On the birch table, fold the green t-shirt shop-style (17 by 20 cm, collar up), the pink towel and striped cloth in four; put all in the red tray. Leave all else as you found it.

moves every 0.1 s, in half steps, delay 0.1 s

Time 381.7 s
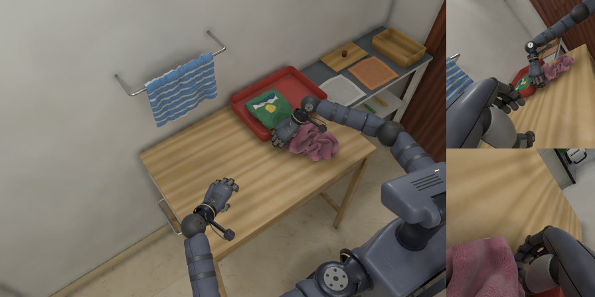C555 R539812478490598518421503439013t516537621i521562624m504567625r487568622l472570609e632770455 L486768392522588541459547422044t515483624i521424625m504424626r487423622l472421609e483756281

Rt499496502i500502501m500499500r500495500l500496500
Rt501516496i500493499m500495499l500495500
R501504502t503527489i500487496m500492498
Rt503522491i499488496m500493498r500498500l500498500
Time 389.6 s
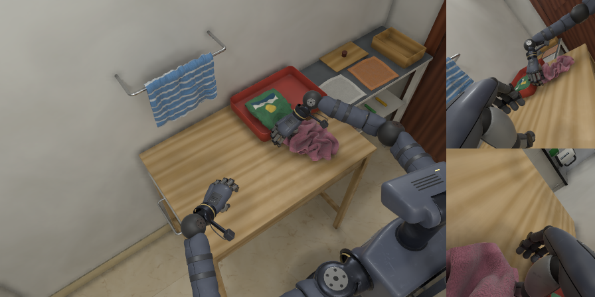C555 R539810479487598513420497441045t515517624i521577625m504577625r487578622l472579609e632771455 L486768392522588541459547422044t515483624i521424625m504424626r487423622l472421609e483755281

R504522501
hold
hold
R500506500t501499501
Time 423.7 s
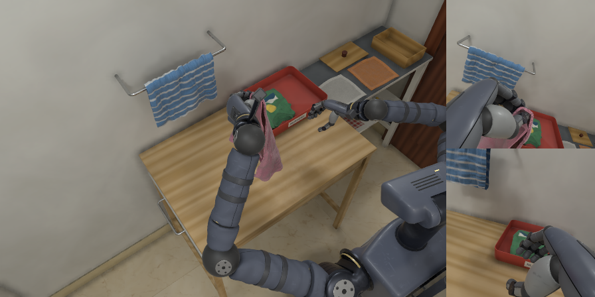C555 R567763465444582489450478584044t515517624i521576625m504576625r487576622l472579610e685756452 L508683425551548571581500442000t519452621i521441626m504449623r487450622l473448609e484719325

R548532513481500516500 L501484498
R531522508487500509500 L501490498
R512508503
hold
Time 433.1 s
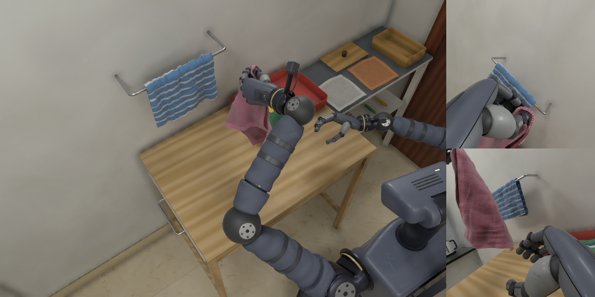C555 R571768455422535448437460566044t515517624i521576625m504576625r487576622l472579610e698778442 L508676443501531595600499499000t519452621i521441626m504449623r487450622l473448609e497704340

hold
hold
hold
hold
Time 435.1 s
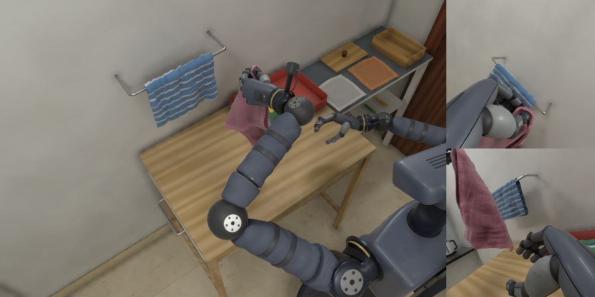C555 R571768455422535448437460566044t515517624i521576625m504576625r487576622l472579610e697769435 L508676443501530595600499499000t519452621i521441626m504449623r487450622l473448609e489689337

Re498494493 L501498498e496488499
R500498500 Le498492499
hold
hold
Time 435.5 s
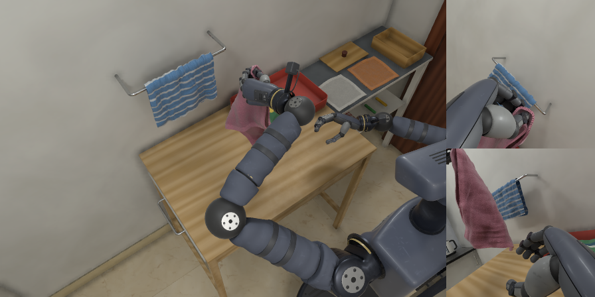C555 R571768455422535448437460566044t515517624i521576625m504576625r487576622l472579610e696769434 L508676443501531595600499499000t519452621i521441626m504449623r487450622l473448609e488688337

hold
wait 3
L500498500
hold
R501498498498502501500i500501500m500501500r500501500 L501498502
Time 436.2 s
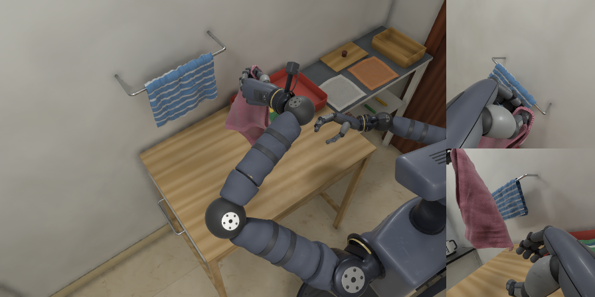C555 R571768455422535448437460566044t515517624i521576625m504576625r487576622l472579610e696768435 L508676443501531595600499499000t519452621i521441626m504449623r487450622l473448609e488688337

R499498498498506501500 L501500504502498501500
R495498497498510501500l500501500 L500502506502496501500
R492496498496512501500r500501500 L502502509500496500500
R492496498496512501500t500499500i500501500m500501500 L501500511500496500500
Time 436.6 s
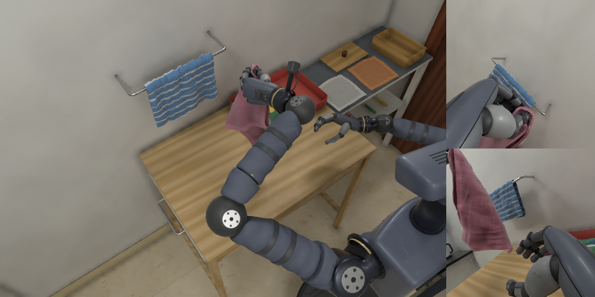C555 R570768455419533452442461571045t515517624i521577625m504577625r487577622l472579610e697767435 L508676444499530595600500501000t519452621i521441626m504449623r487450622l473448609e489687338

R495496497495514503500 L501500511502494501500
R493496494495516503500t500498500i500501500m500501500r500501500l500501500 L501502511502494501500
R493494496495516503500 L503500513500494500500
R491492496495518503500i500501500m500501500r500502500l500502500 L502500515500494500500
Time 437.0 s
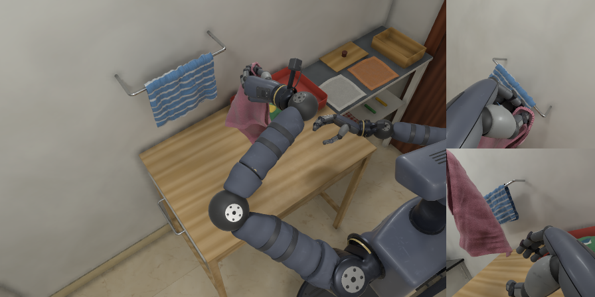C555 R568767454413530460451462578047t515516624i521578625m504578625r487578622l472580610e698763436 L508676447495530595600500505000t519452621i521441626m504449623r487450622l473448609e491686342

R489494495495520503500 L502502517502494501500
R489494495493522504500t500499500i500502500m500502500r500502500 L502502517502494501500
R487494495493524504500 L502502517502492501500
R487492493493526504500t500498500i500502500m500502500r500502500l500502500 L501502519502490501500
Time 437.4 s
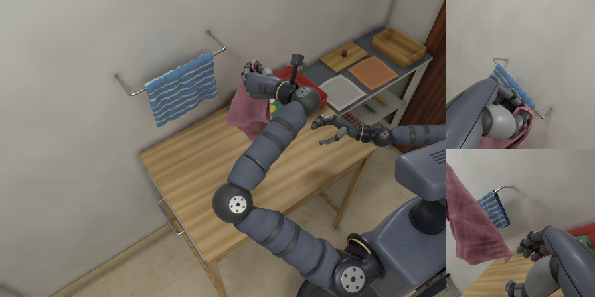C555 R565765454407526473465465587050t515515624i521579625m504580625r487580622l472582610e697756441 L508677451490529595599500510000t519452621i521441626m504449623r487450622l473448609e493685346

R486492492491528504500 L503504521502490501500
R484492492491528504500t500497500i500502500m500502500r500502500l500502499 L502502523502492501500
R482492491491530504500 L502502525502490501500
R482492491490532506500t500498500i500502500m500502500r500502500l500502500 L502504525500490500500e523490529
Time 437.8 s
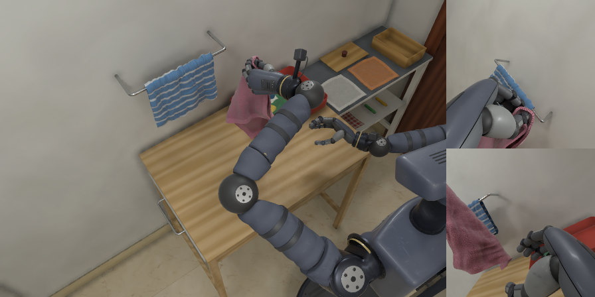C555 R561763453402521494488471595055t514512624i521581625m504582625r487582622l472584609e690758444 L509678456483527595598500518000t519452621i521441626m504449623r487450622l473448609e497685352

R481492493490532506500 L504504526500490500500e523490529
R481490493490532506500t501498500i500502500m500502500r500502500l500502500 L504502526502490501500e523494529
R482490491490532506500 L504504526502490501500
R482490491489532503500t500497500i500502500m500502500r500502500l500502500 L502504525502490501500
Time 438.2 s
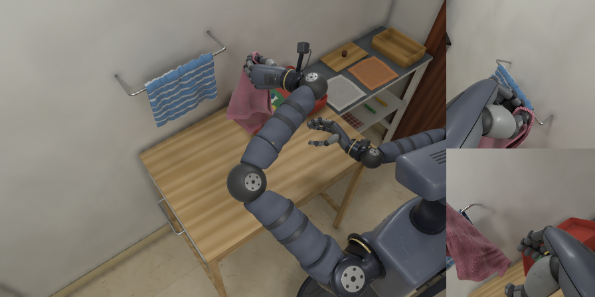C555 R558761452402518513509477597058t515510624i521583625m504583625r487584622l472586609e677767446 L509678461477527594597500524000t519452621i521441626m504448623r487450622l473448609e502683359

R479490492489532503500 L502502525502490501500
R479490492490532506500t500498500i500502500m500502500r500502500 L502502523502490501500
R481490493492532506500l501501500 L503502521502490501500
R484490492493530504500t500498500i500502500m500502500r500502500 L503502521502490501500
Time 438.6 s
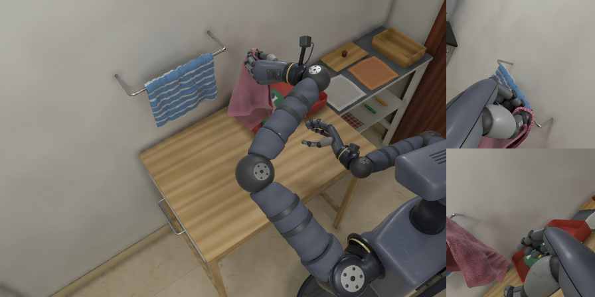C555 R554759451407516534532485594062t515508624i521585625m504585625r487586622l472588609e659776444 L509679466470526592595500531000t519452621i521441626m504448623r487450622l473448609e507684365

R484492492491526504500l500501500 L503502521502490501500
R483492493491524504500i500502500m500502500r500502500l500501500e430538467 L503504519502492501500
R485492494493524504500e435544456 L503502519501492502500
R487494495493522504500t500499500l500501500e440542451 L502500517499492502500
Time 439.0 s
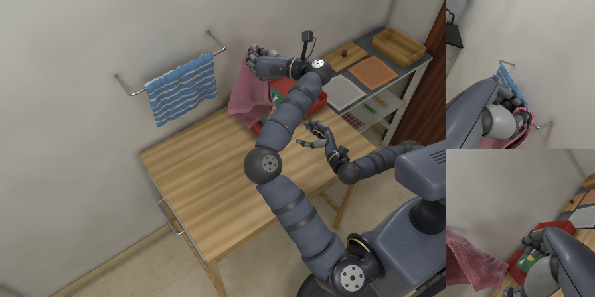C555 R551758451415516550549492587065t515507624i521587625m504587625r487588622l473590609e644783438 L510680471464525590593500537000t519452621i521441626m504448623r487450622l473448609e512684370

R487494495495520503500i500501500e446536453 L502500515500494500500
R489494495495518503500t500498500m500501500r500501500l500501500e450530456 L503502513502496501500
R489494495495516503500e454520463 L503502513502496501500
R490494497495516503500i500501500m500501500l500502499e461514469 L501502513500494500500
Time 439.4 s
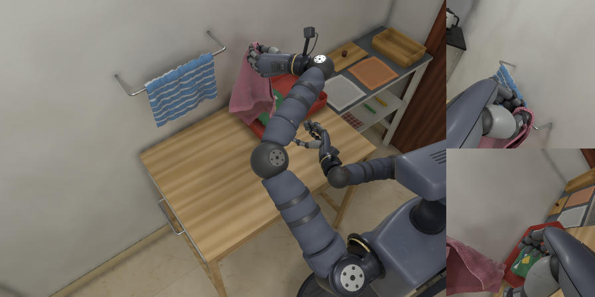C555 R548756450422517560560496580068t515505624i521588625m504588625r487589622l473590609e633790429 L510680474461524589591500541000t519452621i521441626m504448623r487450622l473448609e516685374

R490496497497514503500e464510472 L501502511500494500500
R492496498497512503500t500499500i500501500m500501500r500501500e468510473 L502502509
R493496496496512501500e470508472 L502500509502496501500
R493496496498508501500l500499501e475506477 L500500506
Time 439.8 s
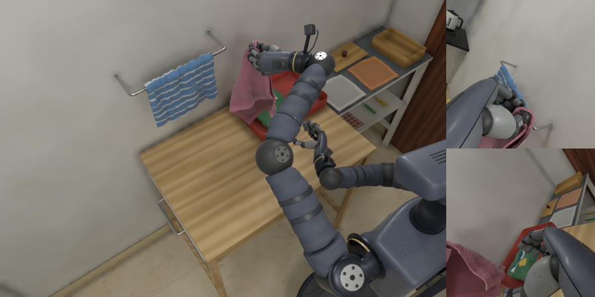C555 R547756450428517567568500574069t515505624i521589625m504589625r487590622l473592608e626792423 L510680476458524587590500544000t519452621i521441626m504448623r487450622l473448609e519686376

Re488504489
R500500500500502500500l500499500
Rl500501500
hold
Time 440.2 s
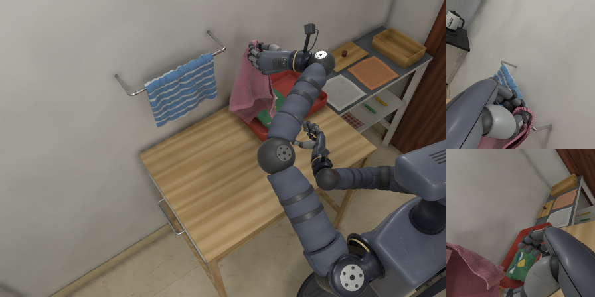C555 R546755450429517568569500572070t515504624i521589625m504589625r487590622l473591609e624792421 L510680477457523587590500544000t519452621i521441626m504448623r487450622l473448609e519686377

Rl500500501
Rl500499500 L500498500
hold
Rl500502499
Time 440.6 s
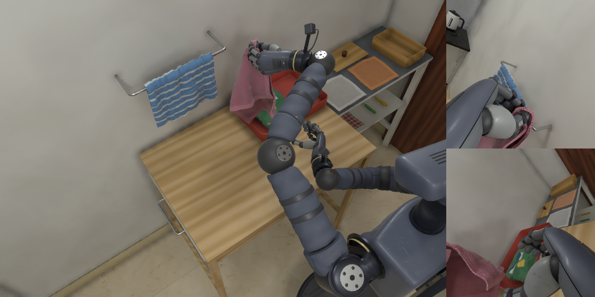C555 R546755450429517568569500572070t515504624i521589625m504589625r487590622l473588609e624792421 L510680477457523587590500544000t519452621i521441626m504448623r487450622l473448609e519686377

hold
Rl499504499
hold
hold
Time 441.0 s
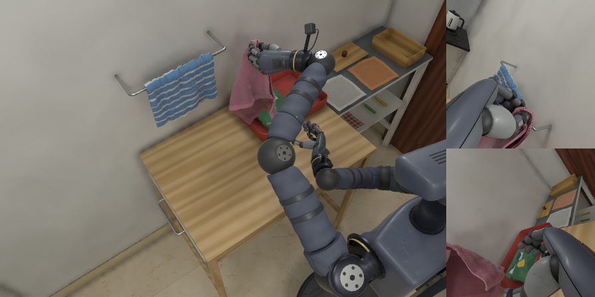C555 R546755450429517568569500572070t515504624i521589625m504589625r487590622l473590609e624792421 L510680477457523587590500544000t519452621i521441626m504448623r487450622l473448609e519686377

hold
hold
hold
hold
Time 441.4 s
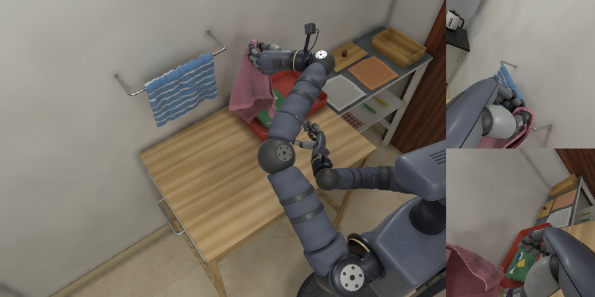C555 R546755450429517568569500572070t515504624i521589625m504589625r487590622l472592608e624792422 L510680477457523587590500544000t519452621i521441626m504448623r487450622l473448609e519686377

hold
R493500502
R486500507
R479500511
R474502512
R469502515
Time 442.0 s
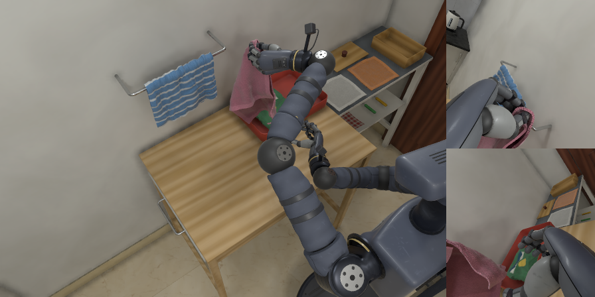C555 R543756452429517568569500572070t515504624i521589625m504589625r487590622l472592608e622791421 L510680477457523587590500544000t519452621i521441626m504448623r487450622l473448609e519686377

R466502518
R463502523
R462504527e481482508
R461504529e482472520
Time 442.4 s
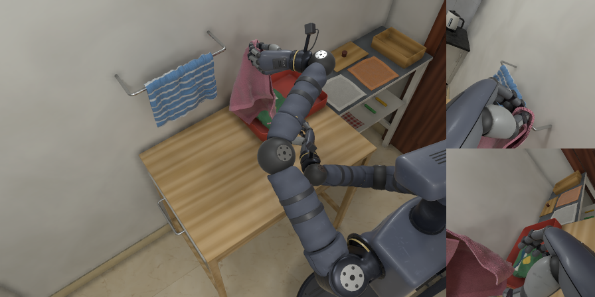C555 R536756456429517568569500572070t515504624i521589625m504589625r487590622l472592608e618788422 L510680477457523587590500544000t519452621i521441626m504448623r487450622l473448609e519686377

R463506530e485468525
R465506530e484474521
R470504529e487474519
R475502524e491476518
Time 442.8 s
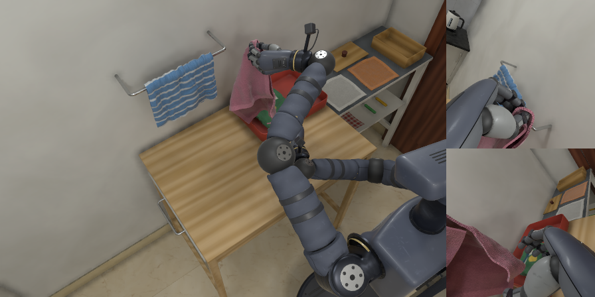C555 R527758463429517568569500572070t515504624i521589625m504589625r487590622l472592608e614782426 L510680477457523587590500544000t519452621i521441626m504448623r487450622l473448609e519686377

R482502522e493478517
R487504517e496486509
R490502514
R492502508
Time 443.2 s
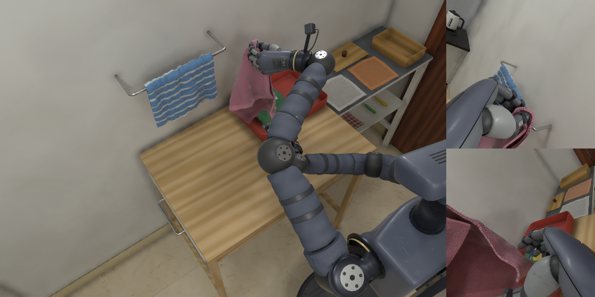C555 R524758467429517568569500572070t515504624i521589625m504589625r487590622l472592608e613779428 L510680477457523587590500544000t519452621i521441626m504448623r487450622l473448609e519686377

hold
hold
hold
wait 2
R496500507t500501500i500499500m500499500r500499500l500499500e498492508
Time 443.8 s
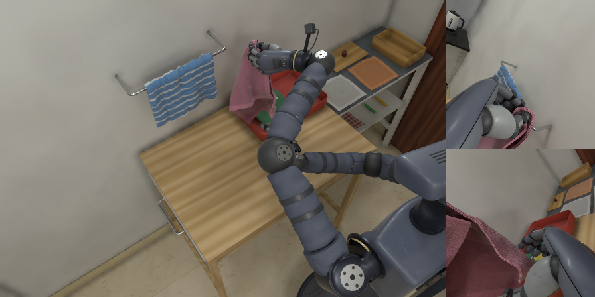C555 R523758468429517568569500572070t515504624i521589625m504589625r487590622l472592608e613779428 L510680477457523587590500544000t519452621i521441626m504448623r487450622l473448609e519686377

R490500514t500503500i500497500m500497500r500497500l500497501e497486512
R489500518t501510500i500495500m500498500r500494500l500494501e496486509
R492500514t500504500i500497500m500497500r500497500
R499500510t500508500i500496500m500497500r500494500l500494500
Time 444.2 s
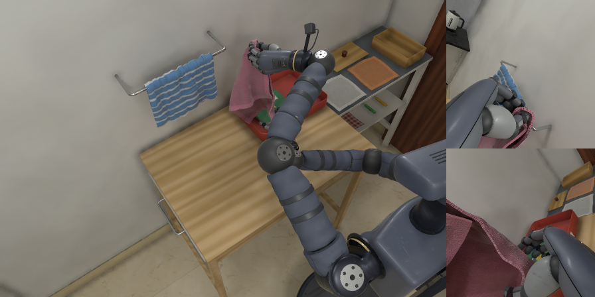C555 R521759471429517568569500572060t515511624i521585625m504587625r487585622l473586610e612776430 L510680477457523587590500544000t519452621i521441626m504448623r487450622l473448609e519686377

R504498507t501518498i499489499m500493499r500494500l500496500
R507500506t500503500i500495500m500495500r500496500l500498500
R507500506t500501500i500496500m500495500r500496500l500497500
R507500506t499495501m500496501
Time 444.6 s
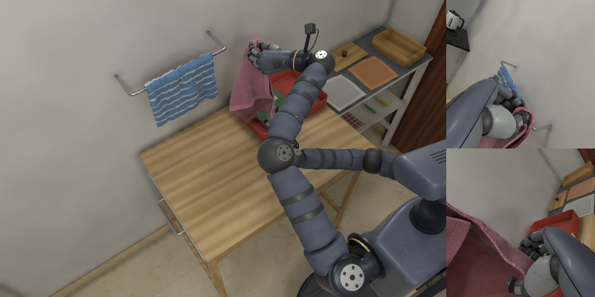C555 R523759473429517568569500572046t515518624i521578625m504580625r487579622l473581610e613777431 L510680477457523587590500544000t519452621i521441626m504448623r487450622l473448609e519686377

R505500503t500511499i500494500m500498500r500495500l500495500
R506500502t502529493i500486498m500495499
R506500500t504543483i499477494m500490497r500496500l500496500
R506500500t504536483i499478493m500487497r500494500l500495500
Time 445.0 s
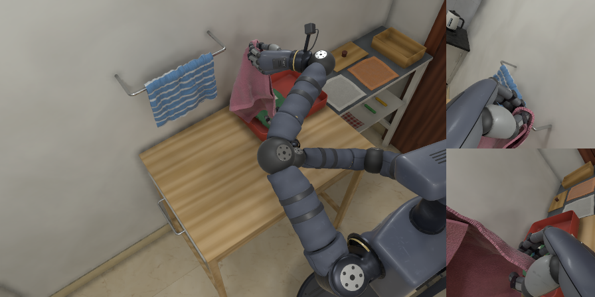C555 R524759473429517568569500572010t517544618i521564623m504574624r487575622l473577610e614777431 L510680477457523587590500544000t519452621i521441626m504448623r487450622l473448609e519686377

R504498499t503520490i499485495m500488497r500492500l500492500
Rt502511496i500487497m500493499r500492500l500492500
R502500499t502513495i500485496m500495500r500494500l500494500
R503500497t502512495r500495500l500495500
